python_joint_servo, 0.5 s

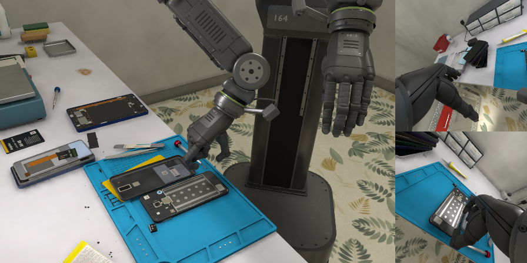R joints 107 24 -133 106 -116 75 -44, 524 -166 44, 0 0 -100, 68 -74 0, 25, tips 14 13 91, 13 65 91, 5 37 63, -8 34 55, -18 33 50. L joints 115 22 -111 98 74 -67 82, 567 28 220, 0 0 -100, -100 0 0, 81, tips 13 10 103, 18 -89 104, 3 -90 105, -11 -90 102, -24 -88 86. Torso joints 627. Camera 1085 -55 502, -81 -19 -55, -23 97 0
right.servo_j([1.861, 0.414, -2.329, 1.847, -2.017, 1.314, -0.761])
right.gripper.move(0.025)
right.move_thumb(0.014, 0.013, 0.091)
right.move_index(0.013, 0.065, 0.091)
right.move_middle(0.005, 0.037, 0.063)
right.move_ring(-0.008, 0.034, 0.055)
right.move_little(-0.018, 0.033, 0.050)
left.servo_j([2.014, 0.381, -1.936, 1.716, 1.300, -1.174, 1.426])
left.gripper.move(0.081)
left.move_thumb(0.013, 0.010, 0.103)
left.move_index(0.018, -0.089, 0.104)
left.move_middle(0.003, -0.090, 0.105)
left.move_ring(-0.011, -0.090, 0.102)
left.move_little(-0.024, -0.088, 0.086)
torso.move(0.627)

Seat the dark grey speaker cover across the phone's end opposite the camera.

right.servo_j([2.029, 0.537, -2.384, 1.936, -1.963, 1.289, -0.867])
right.move_ring(-0.008, 0.034, 0.056)
right.move_little(-0.017, 0.033, 0.050)
left.servo_j([2.013, 0.381, -1.936, 1.714, 1.300, -1.173, 1.425])
